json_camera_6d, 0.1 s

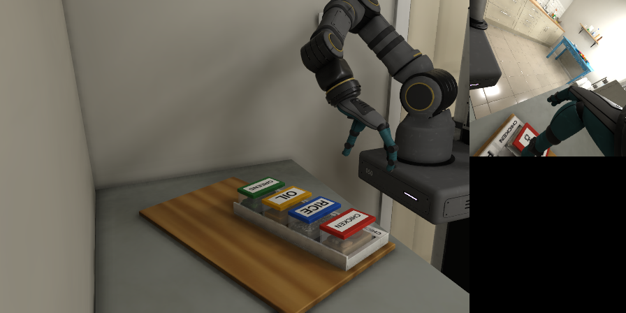R 251 2 787, 5 94 35, 64 24 -73, 81, tips 13 -11 103, 18 87 105, 3 89 105. Base. Camera 467, -5 -94 -34
{"arm": {"position": [0.251, 0.002, 0.787], "rotation": [0.769, -0.258, 0.585, 0.637, 0.237, -0.733], "gripper": 0.081, "thumb": [0.013, -0.011, 0.103], "index": [0.018, 0.087, 0.105], "middle": [0.003, 0.089, 0.105]}, "base": [0.000, 0.000, 0.000]}

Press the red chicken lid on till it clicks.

{"done": true}
